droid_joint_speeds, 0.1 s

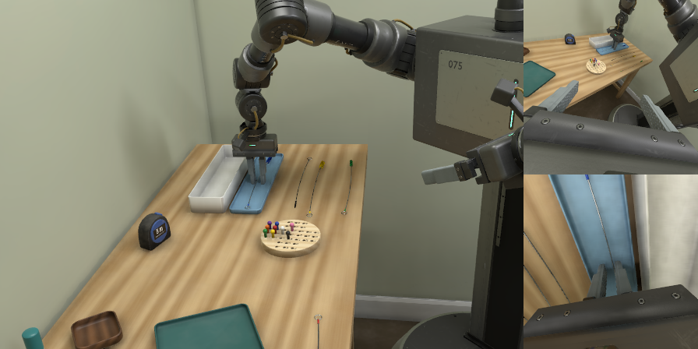R joints 117 0 128 121 45 6 -68, 402 -457 16, 0 0 -100, 70 -72 0, 16. L joints 87 61 -58 113 -57 44 -101, 456 200 290, -6 -88 -47, -100 5 4, 110. Torso joints 624. Camera 1101 671 650, -48 -77 -42, -82 56 -8

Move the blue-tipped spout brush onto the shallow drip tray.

[0.13, -0.05, -0.07, 0.05, 0.02, 0.12, -0.02, 0.86, 0.00, 0.01, 0.00, 0.01, 0.01, 0.00, 0.00, 0.00, 0.001]
